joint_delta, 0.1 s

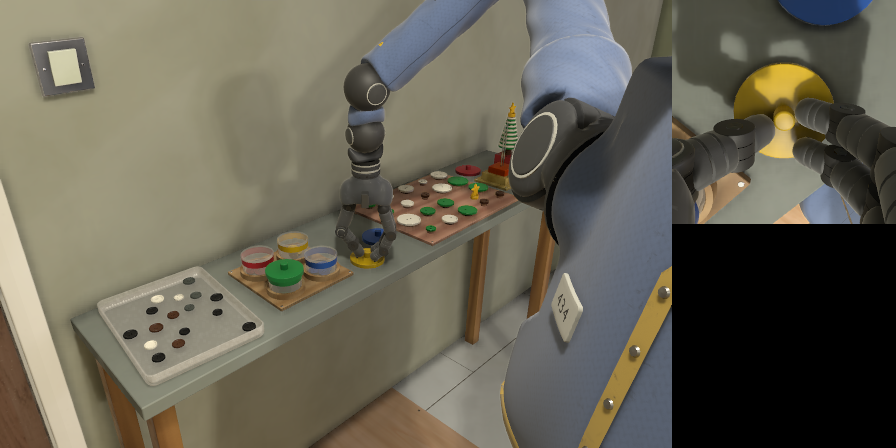R joints 25 126 -57 133 -50 7 -60, 291 -677 32, -1 -1 -100, -99 15 1, 13, tips 0 -18 176, 15 17 178, -15 18 178. Torso joints 553. Base. Camera 387 376 612, -2 -90 -44, -100 4 -3

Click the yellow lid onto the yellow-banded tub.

R499496497501502493501493t500505500i500497500m500496500 B500500500
